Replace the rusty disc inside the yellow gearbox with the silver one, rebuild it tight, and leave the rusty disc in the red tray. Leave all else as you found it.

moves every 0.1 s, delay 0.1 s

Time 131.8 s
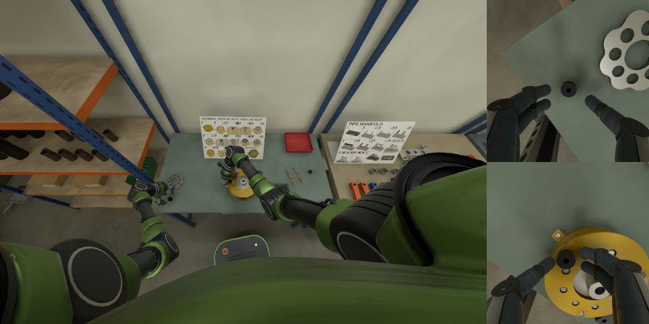C560 R482730348503600501571498570035t500473645i512525647m488526647e533647289 L388740325498600496557505582048t500533645i512468646m488468646e431654250 E489560

R500499498501581503500
R499500498501579502500
R499501498502574502500
R498501499502568502500t500501500i500498500m500498500
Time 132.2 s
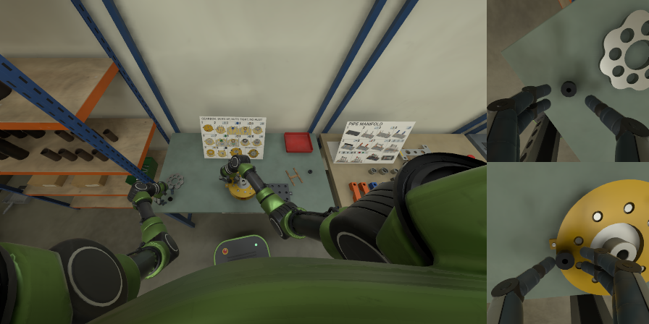C560 R482730347503600499598497479035t500473645i512525647m488526647e542654273 L388740325498600496557505582048t500533645i512468646m488468646e431654250 E489560

R498500500503553503500t500505500i500495500m500495500
R498499500502536503500i500495500
R499499500502520502500i500495500m500495500
Rt500499500i500495500m500495500
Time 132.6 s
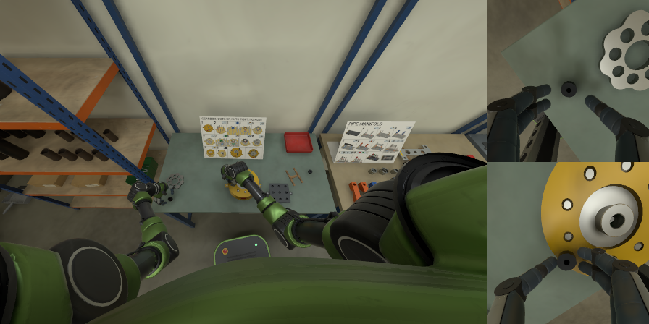C560 R482731348500600499578499437028t500477645i512521647m488522647e544655268 L388740325498600496557505582048t500533645i512468646m488468646e431654250 E489560

Rt500499500i500495500m500495500
R501499499i500495500m500495500
Ri500495500m500495500
Ri500495500m500495500
Rt500504499i500497499m500497499
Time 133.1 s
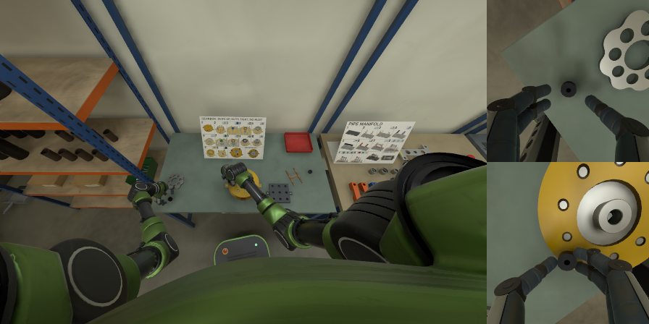C560 R482731348500600500575500434022t500476645i512515647m488516647e544655267 L388740325498600496557505582048t500533645i512468646m488468646e431654250 E489560

R500499500500495500500t500518493i500487494m500487494
R500499500500479500500t500530485i500477488m500477488
R501499500500462500500t500534482i500473486m500473486
R501499500500447500500t500532483m500474487
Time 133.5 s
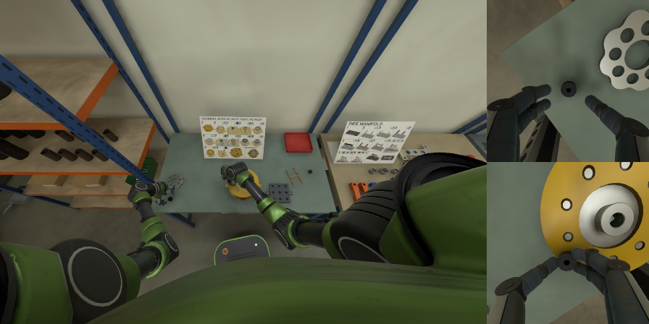C560 R482731348501600500582499443017t500479644i512513646m488514646e544655268 L388740325498600496557505582048t500533645i512468646m488468646e431654250 E489560

R501498499500435501500
R501498500500426501500
R501498500499421502500
R500498500499420502500
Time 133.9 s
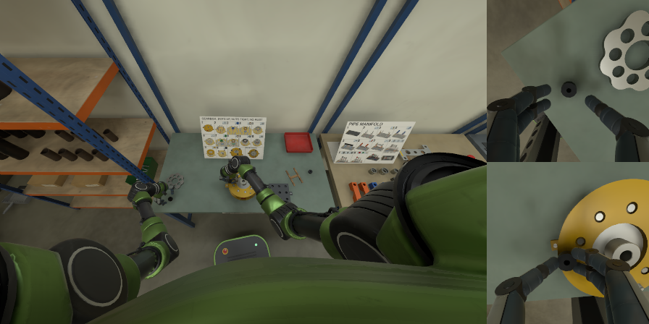C560 R482731348502600501599498510017t500480644i512513646m488513646e541653275 L388740325498600496557505582048t500533645i512468646m488468646e432654250 E489560

R500498499499419501500
R500498499499419501500
R500498499498419500500
R501498499498420499500
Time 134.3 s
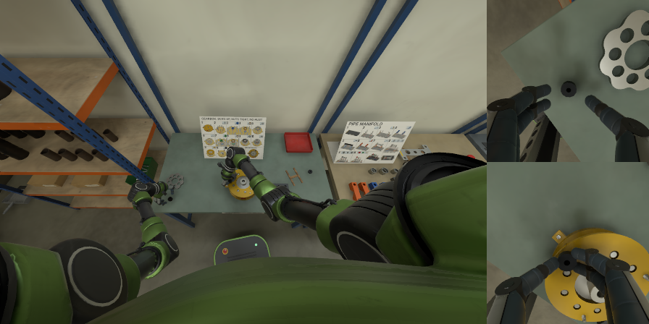C560 R481731348500600502544498590017t500480644i512513646m488513646e531645292 L388740325498600496557505582048t500533645i512468646m488468646e431654250 E489560

R501498499498420499500
R501498498499419499500
R501498498499419499500
R501498498500419498500
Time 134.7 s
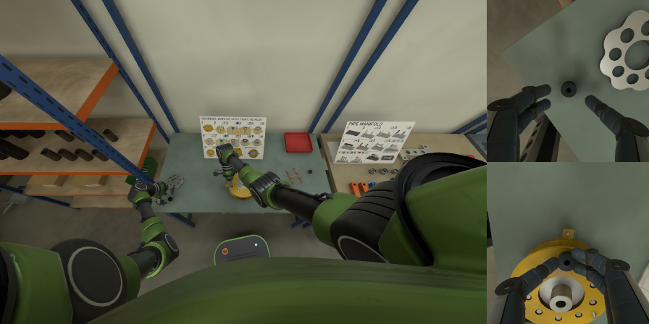C560 R481731348499600501468498595017t500480644i512513646m488513646e523639299 L388740325498600496557505582048t500533645i512468646m488468646e432654250 E489560

R501498498500419498500
R501498498500419498500
R501498498500419498500
R501498498501419498500
